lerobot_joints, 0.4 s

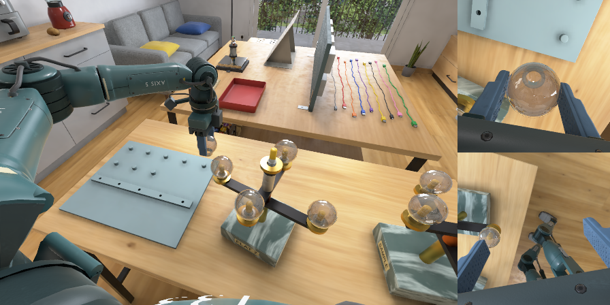R joints 163 85 -136 109 -75 114 -104, 330 -440 371, -1 -1 -100, -78 -62 1, 110. L joints 87 54 -94 86 -92 83 135, 511 327 163, 0 0 -100, 97 22 0, 56. Torso joints 444. Base. Head 28 42. Camera 103 39 578, 66 35 -67, 47 -88 0
{"right_j1.pos": 163.3, "right_j2.pos": 84.6, "right_j3.pos": -136.5, "right_j4.pos": 109.0, "right_j5.pos": -75.5, "right_j6.pos": 114.1, "right_j7.pos": -103.6, "right_grip.pos": 100, "left_j1.pos": 86.6, "left_j2.pos": 54.0, "left_j3.pos": -93.8, "left_j4.pos": 85.9, "left_j5.pos": -91.6, "left_j6.pos": 83.3, "left_j7.pos": 135.0, "left_grip.pos": 51, "t1.pos": 443.7, "forward.pos": 0.0, "left.pos": 0.0, "turn_left.pos": 0.0, "pan.pos": 27.9, "tilt.pos": 42.1}

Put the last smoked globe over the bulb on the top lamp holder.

{"right_j1.pos": 163.4, "right_j2.pos": 84.5, "right_j3.pos": -136.4, "right_j4.pos": 108.9, "right_j5.pos": -75.4, "right_j6.pos": 114.2, "right_j7.pos": -103.6, "right_grip.pos": 100, "left_j1.pos": 95.9, "left_j2.pos": 47.6, "left_j3.pos": -91.8, "left_j4.pos": 90.5, "left_j5.pos": -86.2, "left_j6.pos": 92.5, "left_j7.pos": 136.2, "left_grip.pos": 46, "t1.pos": 442.5, "forward.pos": 0.2, "left.pos": 0.1, "turn_left.pos": 0.0, "pan.pos": 27.9, "tilt.pos": 42.1}
